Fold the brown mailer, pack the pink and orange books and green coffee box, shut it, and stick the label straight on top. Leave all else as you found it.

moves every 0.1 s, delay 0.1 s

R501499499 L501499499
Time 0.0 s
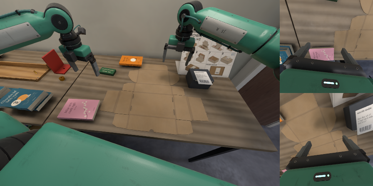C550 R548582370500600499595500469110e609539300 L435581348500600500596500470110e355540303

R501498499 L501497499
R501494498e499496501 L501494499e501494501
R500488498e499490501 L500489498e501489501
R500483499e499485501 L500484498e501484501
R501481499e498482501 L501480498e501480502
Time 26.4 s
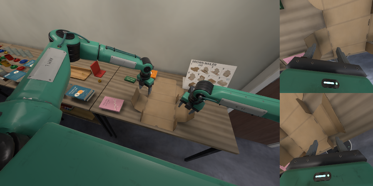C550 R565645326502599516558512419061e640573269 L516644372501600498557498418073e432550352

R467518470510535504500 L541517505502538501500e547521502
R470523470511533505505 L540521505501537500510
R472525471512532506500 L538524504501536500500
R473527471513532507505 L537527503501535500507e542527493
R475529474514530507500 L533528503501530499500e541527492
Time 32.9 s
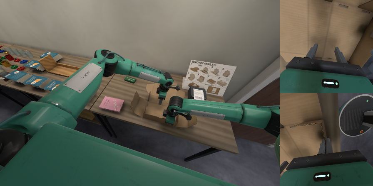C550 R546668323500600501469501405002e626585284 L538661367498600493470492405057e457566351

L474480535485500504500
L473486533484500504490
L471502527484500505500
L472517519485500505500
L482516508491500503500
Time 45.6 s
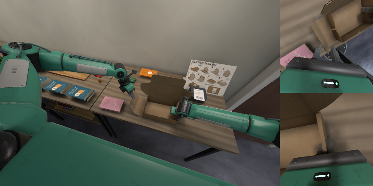C550 R568677341510594534596500472009e633592272 L482642358532594489567470432034e380557334

L479528512485469492500e484516487
L497539507488477494500
L509543502492485496500
L510528499496493498500
L504509499
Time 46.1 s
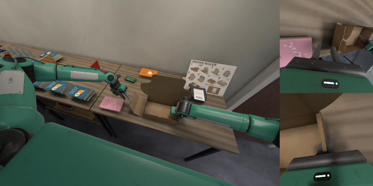C550 R568677341510594533596500472009e633592272 L477660363548587486583450476037e379567332

L501500499
hold
hold
hold
L501499499
hold
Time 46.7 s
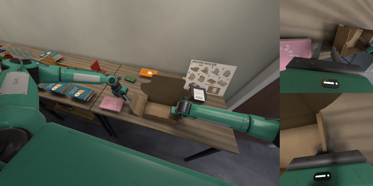C550 R568677341510594533596500472009e633592272 L478660363548587486583450476037e379567332

L501499499
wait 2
L513495497498500493517
L525492494496500486531
L528494493496500483500
L527496492496500482515e502523497
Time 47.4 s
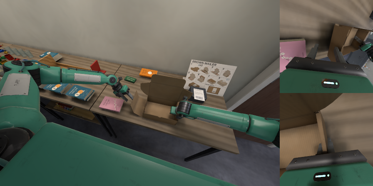C550 R568677341510594533596500472009e633592272 L485658361559579483576439479068e380572331

L528500492496500482500e506527498
L531504491496500484494
L534504490497500489500
L534501490499500496473
L533498491501500504500e526493520
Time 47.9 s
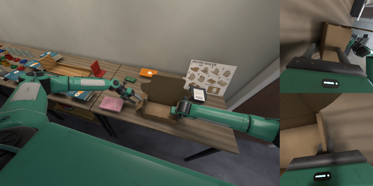C550 R568677341510594533596500471009e633592272 L501659357577560478557420484065e385584332

L530497491503500511493
L523499493504500515500
L516501495504500516500
L508501497503500511500
hold
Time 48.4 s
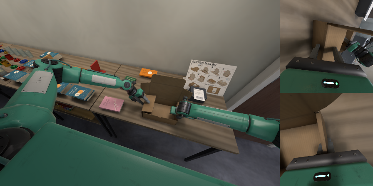C550 R568677341510594533596500471009e632592272 L513659354563576482573435479048e401569344

hold
hold
L500500499
L501500499501500501500
L502501499502500506500e518484509
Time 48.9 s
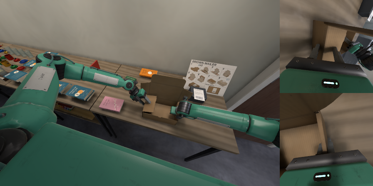C550 R568677341510594533596500471009e633592272 L513659353562577482574436479048e401568345

L503502499503500513500
L504502499505500516500e536471514
L503503499506499516500e532481511
Re499503499 L502505499507499516500e531488508
L502506499508499516500e530495507
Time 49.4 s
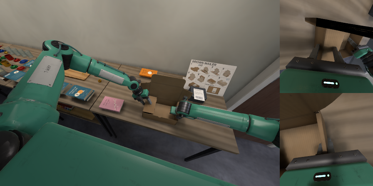C550 R568677341510594533596500471009e632592272 L514660353542590489587456475048e417556350

Re499504499 L502507500509499515500e527500506
L502508501510499513497e524506505
L501510502512499512500e523510504
Re499505499 L502513502513498511496e522515503
L501516503514497509500e522517502
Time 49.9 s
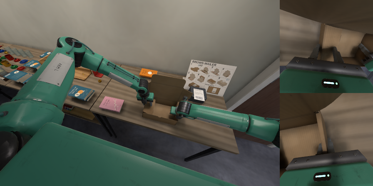C550 R568677341511594533596499471009e633592273 L514665355515598511595488472042e430557353

L501516504514498507490
L499519507515499504490e513521500
L499521508515499499490e500531498
L495517507510499497490e492527497
L493514504504500499483
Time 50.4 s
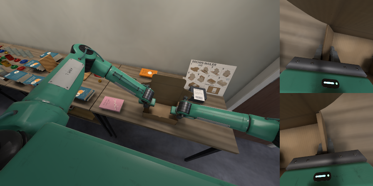C550 R568677341511594533596499470009e633592273 L513672359511593535596499473024e433567353

L493508503
L498504501501499501494
L499503501501499501495
L499503501501499501495
L499510501
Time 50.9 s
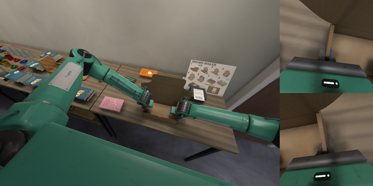C550 R568677341511594533596499470009e632592273 L512673359511593536596499472009e431568352

L499518502
L498527502
L498535502500498501510
L498535501499498501503e510521498
L499523502
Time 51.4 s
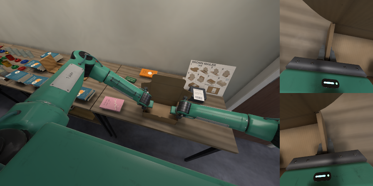C550 R568678342511594533596499470009e632592274 L512678360511593535596499472018e433571353

hold
hold
hold
hold
R499499501503499500521 L499508502502499501518
R499493502 L500494500
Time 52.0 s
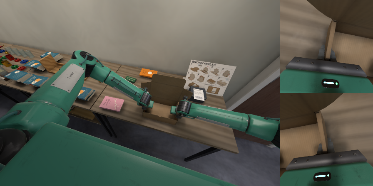C550 R568677342511594533596500471010e633592274 L512677359511594533596499472020e433570353

R500477503500499500500 L500476500500499501500e498483502
R501461502496499501500 L499460498496499502500e495471502
R500453499494498502500 L498452495494499502500e493467501
R498454496492498503500e503484502 L498454493492500502500e492468500
R496456492490499503500e504477505 L498456490490500502500e493471500
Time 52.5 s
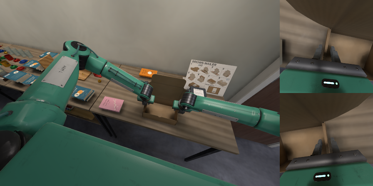C550 R568656341506597524596500473030e636583273 L511656357507597524596500473030e429556352

R495461490490500503500 L499460488490500502500e493475498
R496475493494500501500 L499476491494500502500
L500492495
L500499498
R500500499
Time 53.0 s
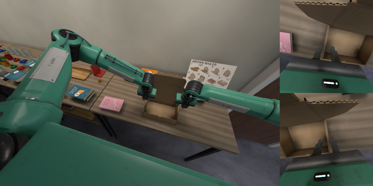C550 R567647339505598517596500473030e636575274 L511647354504598517596500473030e427549351

hold
hold
R500500498 L499500499
L498500499
hold
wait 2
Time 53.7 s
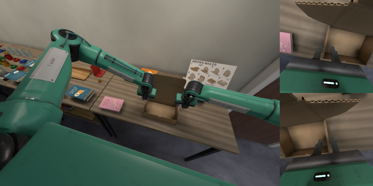C550 R567647339505598517596500473030e637575274 L511647354505598517596500473030e426549351

B499500505
B498500517
L499500499 B496499535
R498499499500500500500 B493498550
B492498559
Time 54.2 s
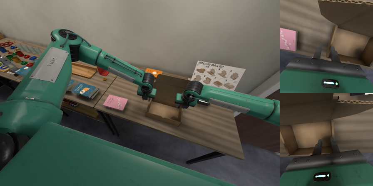C550 R566648338504599517596500473030e636575274 L510647353504598517596500473030e426549351

B492499562
B493499559
B494499548
B496499533
B498499516
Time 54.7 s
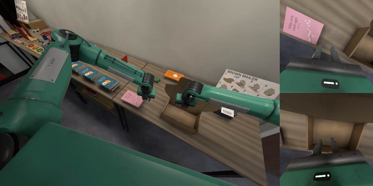C550 R567647339505599516596500473030e638575273 L511647354505598517596500473030e428549352

hold
hold
hold
hold
hold
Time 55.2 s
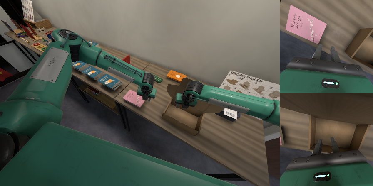C550 R567648339505599517596500473030e636575274 L511647354504598517596500473030e426549351

R482500507500502499495 L484500511500502501495
R465502515499505499489 L469502523501504501489
R455504518499507498500 L461504529501506501500e469498493
R455505516499508497494 L461506529501507502494e472499493
R457507514500508498500 L463507528501507502500e477501494
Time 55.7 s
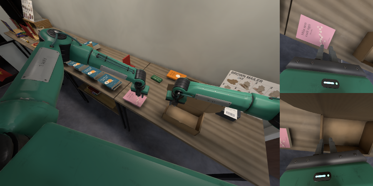C550 R548649346510599514593496463013e623578288 L495649367504598518593503464013e415548349

R459509513500508498496 L465508526501507502496
R460512512500508498500 L466511524501507503500
R459514512499507498500 L465514524501506503500e476519492
R459514514499506499500 L465514526501506502500e475520491
R460514515500506499492 L464514525501506502491e480514492
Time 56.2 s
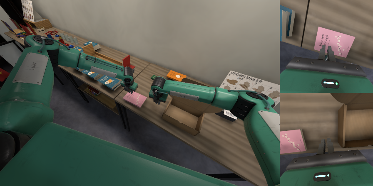C550 R529656354514598511587492452008e599585302 L478656380502598519588507454009e401554345

R460513516500505499500 L465513524501505501500e486509494
R464513514500504499500 L468513521501504501500e489507495
R478507509 L481507513
R493502502501501500500 L494501503
R502499499
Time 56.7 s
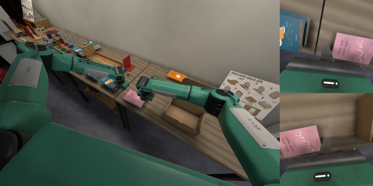C550 R514662360517598510584491446000e583588306 L466662389502598520585508449000e396556342

L502498498
hold
hold
R499518501 L502518499
R498534502 L506534498
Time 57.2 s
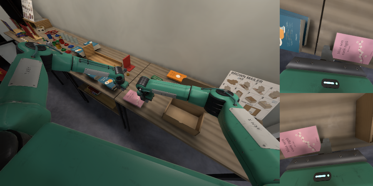C550 R514665361517598510584491446000e581590307 L466664389502598520585509449000e396558343

R496526503 L509526496
R493507504 L510507495
R491499503 L509499493
R492498502 L509498492
R495498502 L506498495
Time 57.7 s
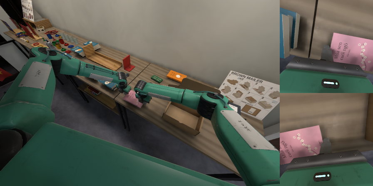C550 R511672363517598510584491446000e575593307 L470671387502598520585509449000e400562344

hold
hold
hold
R498493500 L504492497e504496502
R497485500 L505485496e501490501
R497474500 L505475496
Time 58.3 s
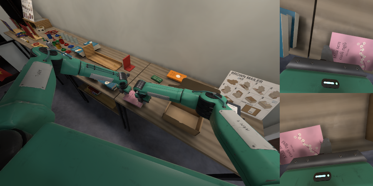C550 R510670363518598510584490446000e575592307 L470670387501598520585509449000e401560344

R497466500 L505467496
R497461500 L505461497
R497464499 L504464496
R497476500 L504477496
L505490496499501499500
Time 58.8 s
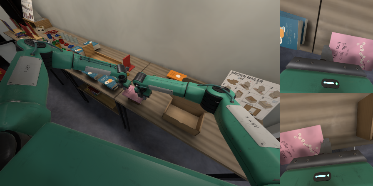C550 R510654364518598510584490446000e578583309 L470653387501598521585510449000e396552342

hold
hold
hold
hold
R515494489 L522495485e515496507
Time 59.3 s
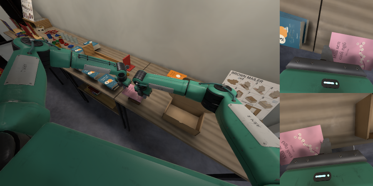C550 R510653363518598509584490446000e578583309 L470652387501598520585510449000e396552342

R532491478501501501500 L540493475
R542490473e548498486 L550490471
R542491473e545500484 L550491470
R540491474 L548492471500501499500
R539491475500501501500 L547493472
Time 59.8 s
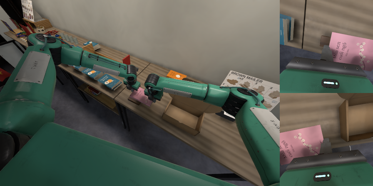C550 R530650350518598510583490446000e601582301 L491650374500598520585510448000e410551348

R540492475 L548492471499501498500e538500510
R541493476 L549493471e540498509
R542493476501501501500 L550493472499501499500
R542493476 L550494473
R542496477500501501500 L550497473500502499500
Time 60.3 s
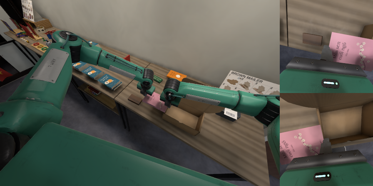C550 R556647336518598509583490444000e623579287 L516647360500598520584510447000e430551352

R542498478500501501500 L550498474e547506502
R542500480 L550499476499501498500e547506500
R543501481501501501500 L551501477499501498500e546510498
R543502483 L551504480e548513496
R543505486501501501500 L551507481499501498500e548514493
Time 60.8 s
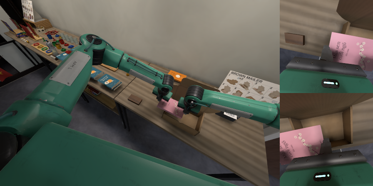C550 R578650326518598509582490443000e641576267 L538650351501598520583510446000e455555351

R543508488 L551508483e547514490
R540508489 L548507485
R524503494 L532503489500501498500
L513500493
hold
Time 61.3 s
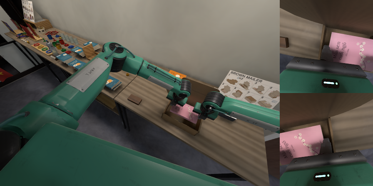C550 R594653321517598509581491443000e648574253 L555652346501598520583511445000e470560348

hold
hold
hold
R496512501 L504512496
R495527503 L502528497
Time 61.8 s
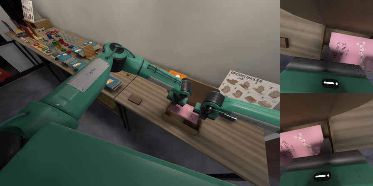C550 R595657321518598509581490443000e648575254 L556656347501598520583510445000e471561347

R494535504 L500535497499500499500
R494534504 L501534498e507523495
R494530503501499501500 L501530497499500498500e508520495
R495524502 L502525496
R495518501 L502520496500500499500
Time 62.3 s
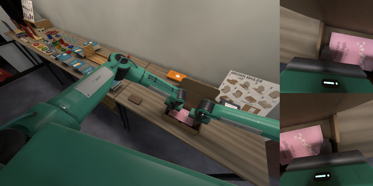C550 R594673322518598509582490443000e645583256 L555672347501598520583510446000e473572345

R495513501 L502514495
R495507502 L503506496
L503501496
hold
hold
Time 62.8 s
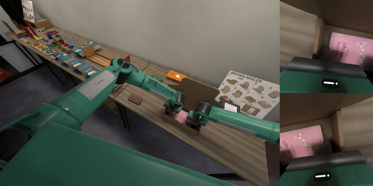C550 R595677322518598509582490443000e644585257 L555676347501598520584510446000e475575345

R499499499 L499500499
R502495497 L495496501
R502476497 L495477501
R500455498 L497456500e492473507
R499446497 L497445498e492465507
R500446495 L495445498e490465506
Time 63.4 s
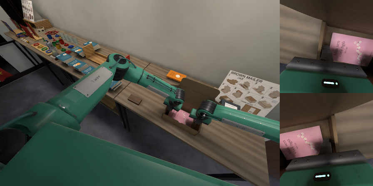C550 R595664321517598510582492443000e648578252 L554664347502598520583509446000e470565347

R500446496 L496446499e489468505
R499447497e502488498 L497448499e490470503
R499447498e504477498 L497447499e492470501
R500447498 L498447498e492470500
R499445499 L498445499e493471499
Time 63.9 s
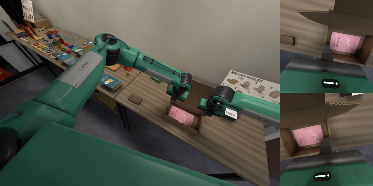C550 R596635320517598510582492443000e651565249 L553635347502598520583509446000e464547349

R498447499 L498447499e493474498
R499447499 L499447499e494474497
R499447499 L499447499e495474496
R499447499 L499447499e495475495
R498451499 L499451498e496478495
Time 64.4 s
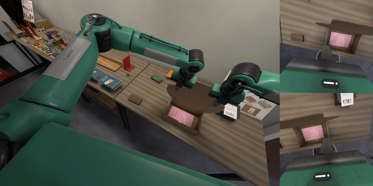C550 R596604320516598510582492443000e652554249 L553604347502598520584509446000e461532347

R498469500 L499469498e498488497
L499489499e500496499
R499499500 L498500500499500500500e501501500
L499500500
hold
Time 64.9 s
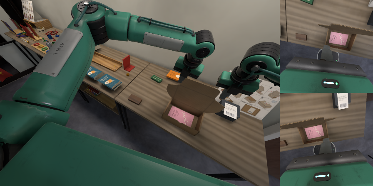C550 R596596320516598510582492443000e652551249 L553596347502598519584509446000e460528346

hold
hold
L498499499
R498499499 L498499499
hold
L498499499
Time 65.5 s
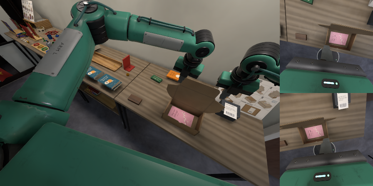C550 R595596320517598510582492443000e652551249 L553596347502598519583509446000e460528346

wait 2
B502500500
B509500498
B519500495
B528499492
B536499490
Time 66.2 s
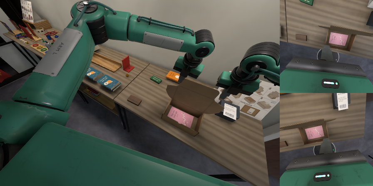C550 R596596321517598510582492443000e653551252 L553596348502598519583509446000e462528350

B543499488
B548499486
B550498486
R498498498 B551498486
B551499486
